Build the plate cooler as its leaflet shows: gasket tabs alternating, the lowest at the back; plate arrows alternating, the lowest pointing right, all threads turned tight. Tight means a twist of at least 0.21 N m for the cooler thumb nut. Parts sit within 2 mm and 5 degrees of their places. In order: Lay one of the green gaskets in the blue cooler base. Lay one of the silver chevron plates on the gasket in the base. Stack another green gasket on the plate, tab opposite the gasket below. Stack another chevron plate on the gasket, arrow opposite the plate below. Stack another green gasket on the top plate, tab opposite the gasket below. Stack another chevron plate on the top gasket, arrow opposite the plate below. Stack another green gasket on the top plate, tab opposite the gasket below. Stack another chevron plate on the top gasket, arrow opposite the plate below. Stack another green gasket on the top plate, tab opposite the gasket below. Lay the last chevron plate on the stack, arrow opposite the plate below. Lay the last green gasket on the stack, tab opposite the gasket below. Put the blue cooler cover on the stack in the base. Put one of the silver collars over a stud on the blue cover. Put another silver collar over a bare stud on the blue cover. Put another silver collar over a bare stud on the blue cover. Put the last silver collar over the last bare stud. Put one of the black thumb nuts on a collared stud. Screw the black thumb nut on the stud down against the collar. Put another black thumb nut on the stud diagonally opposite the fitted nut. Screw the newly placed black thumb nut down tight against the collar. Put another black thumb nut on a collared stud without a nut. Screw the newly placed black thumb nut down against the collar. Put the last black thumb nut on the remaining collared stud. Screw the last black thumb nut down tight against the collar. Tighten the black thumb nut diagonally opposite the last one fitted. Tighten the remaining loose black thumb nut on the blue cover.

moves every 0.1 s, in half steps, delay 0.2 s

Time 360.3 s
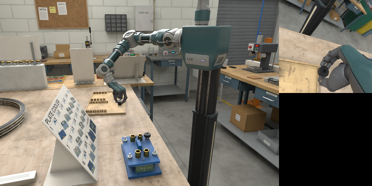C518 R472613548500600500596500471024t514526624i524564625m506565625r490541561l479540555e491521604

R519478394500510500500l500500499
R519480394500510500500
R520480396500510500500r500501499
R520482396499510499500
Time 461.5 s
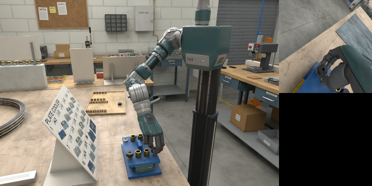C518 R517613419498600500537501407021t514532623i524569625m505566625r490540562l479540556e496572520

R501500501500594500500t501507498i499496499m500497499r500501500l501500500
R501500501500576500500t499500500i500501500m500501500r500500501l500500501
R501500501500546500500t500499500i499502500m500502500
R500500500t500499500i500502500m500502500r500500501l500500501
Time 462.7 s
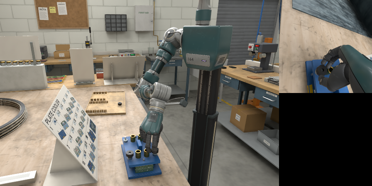C518 R517612419498600500465499406026t515528623i524569625m505568624r490540562l479540556e510584520

R501498499499392501500
R503498497499390501500i499497499m500499500
R504498499500392500500t499500500i499496499e473452454
R504498499500392500500t500498501i499499500m501500501r500500504l500499504
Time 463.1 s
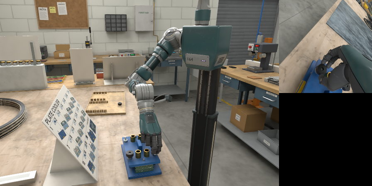C518 R516612419497600500532501405025t515529623i524570625m505569625r490540562l479540556e498575522

R506498500500402500500t500501501i500501500m501497501
R504498502499420499500m501496500
R504498502500472497500t501500500i500499500m501499500
R503498503501528499500t500510497i499494499m500495498r500500499l501500499
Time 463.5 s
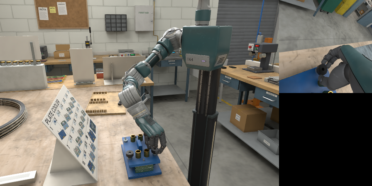C518 R516612419497600500586502449026t515529624i524571625m506568626r490540565l478539559e495566511

R501500504500572500500t500519494i499489498m500491496r500500497l501500497
R501498504499596499500t502523492i499488497m500488495
R503498503499606499500t504521492i499488497m500488495r500500497l501500497e512548560
R503498500499606499500t504521492i498486496m499487495r500500497l501501498
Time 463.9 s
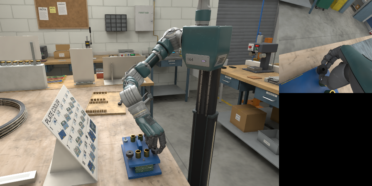C518 R516613419498600500572502430021t514532623i524570625m506567625r490540564l479539557e495567513

R503498500499606499500m499487495l501501498
R503498500499608499500t504520493i497487497m499488496r500500498l500500498e559552508
R503498500500600500500t501510497i499494499m500496498l500500499
R503500500499584501500t499500500i500501500m501502500r500500501l500499501
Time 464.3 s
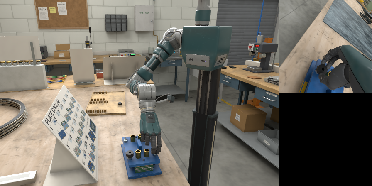C518 R517612419499600500504500400020t515532623i525569625m506565625r490540561l479540555e499577522

R501500499499540501500t499499500m501503500
R500500500500484503500t500499500i500502500m500503501
R499498499501434501500i500503500m500503500
R499498499501406501500i500501500
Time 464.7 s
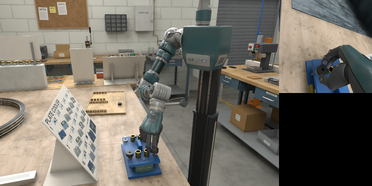C518 R517612419499600500461499408024t514530624i524570625m506567625r490540561l479539555e510584521

R500498497499394501500i500499500m500501500
R503498497499390501500t500500499i500497500
R504496496500390500500t500497500r500500501l500500501
R506496497500390500500
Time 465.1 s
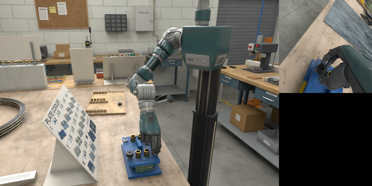C518 R516613419497600500525501403026t515530624i525571625m506569625r490540561l479539555e499576522

R507498499499398499500t500501501i499500500m500495500r500500505l500500504
R506496500499414499500i499500500
Rm500498500
R504498502500510500500t500504499i500496500m500499499r499501500
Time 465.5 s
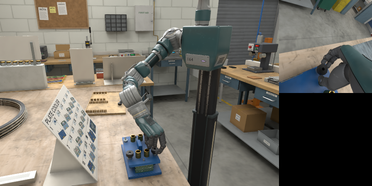C518 R516613419498600500584502445026t515528624i524571625m506567625r491540565l479539558e494566512

R500500503500560500500t500512496i499492498m500495497r500500497l500501498
R501498504500590497500t501519493i499489497m500491496l501500497
R503498503499604499500t503519493i498489497m500489496r500500497l501500497e516554561
R504498502499608499500t503519493i498488497r500500497l501501498e539564551
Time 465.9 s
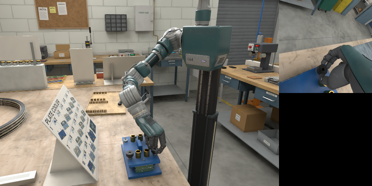C518 R516613419498600500575502434021t515532624i524569625m506567625r490540565l479539558e494566512

R504498502499610499500t504520493i498486497m499487496r500500497l501500498
R504498502499610499500r500500497l500500498
R503498500499602499500t501511497i499493499m500493498r500500499l500500499
R503500500500588500500t499502500i500500499m501501500r500500501l500500501
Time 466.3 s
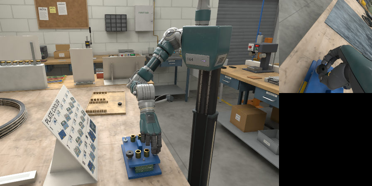C518 R517612419499600500508501400020t516532623i524569625m506565625r491540561l479540555e500577522

R503500500500552503500t499500500i500502500m501502500
R500498500500496503500t499500500i500502500m500503500
R499500499500444503500t500500499i500502500r500500501
R499500499501412501500
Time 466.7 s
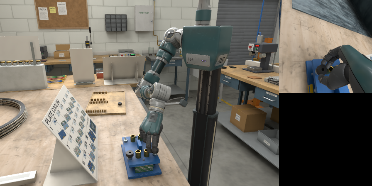C518 R517612419498600500460499408024t515530624i524570625m507567625r491540562l479539556e511585521

R500498497501396501500t500500499i500500499
R502496496500390500500i500498500
R503496497499390499500e462450465
R504496499499390499500i500497500
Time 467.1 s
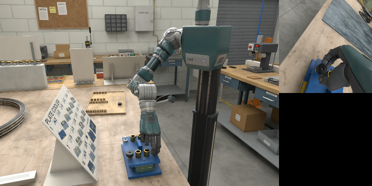C518 R516613419497600501522502402026t515530623i524572625m506568625r491540562l479539556e500578522

R504496499499396499500t500500501i500501500m500496500r499501504l500500504
R504496499500410500500t500498501i500499500m500499500
R506498500500444500500t501507499i499494499m500495499r500501501l500500501
R506498503500500500500t501517494i499488497m500492496r500500497l500500497
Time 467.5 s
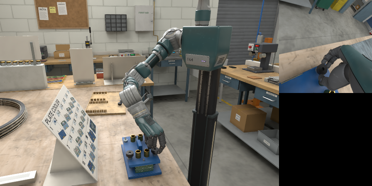C518 R516612419498600500582502443025t515529624i524572625m506567625r490540564l479539558e495568512

R503498503499552499500t501522492i499487497m500489496r500500497l501500497
R501498504499586499500t501519493i499490497m500491496r500500497l501501497
R501498504499602499500t503520493i498488497m499489496r500500497l501501498
R503498503499606499500t504520493m499488495l500500498
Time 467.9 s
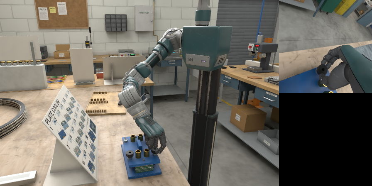C518 R516613419498600500577501437020t514532623i524569625m506566625r490540563l479539556e495567511

R503498500499606499500t505520493i498487497r500500497l500500498e531546536
R503498500499608499500l500500498
R503498500499606499500t503514495i499491498m500492497
R503498500500594500500t500504499i500497500m500498500r500500501l500500501
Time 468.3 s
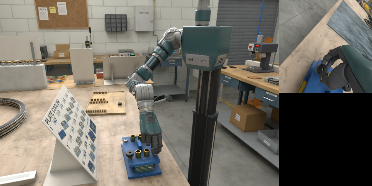C518 R517613419499600500514501401020t516532623i524569625m506565624r490540559l479540554e498575522

R503498500499568501500t499500500i500501500m500502501
R501498499500512503500t499499500i499502500m500503500
R499500499500458503500t500499500i499503500m500503500
R497498497501420501500i500502500
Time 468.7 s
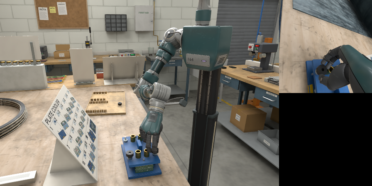C518 R517612419499600500459499409023t514530624i524570625m506567625r490540560l479540554e509584521

R499498499500402500500t500501499i500500499m500501500
R500496497499394501500i500498500
R503496497499392501500t500500499i500497500r500500501
R506496497500390500500t500499500i500497500
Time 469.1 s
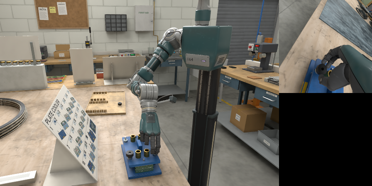C518 R516613419498600501515501401025t515530623i524572625m506569625r490540560l478540554e500578522

R506498497500394500500t500498502i500501500m501498501r500500506l500499505
R504498499499406499500t500499502m501496501
R506498500499426499500t500501501m500501500
R504498502499456499500t501503499i500497500m500498499r500500501
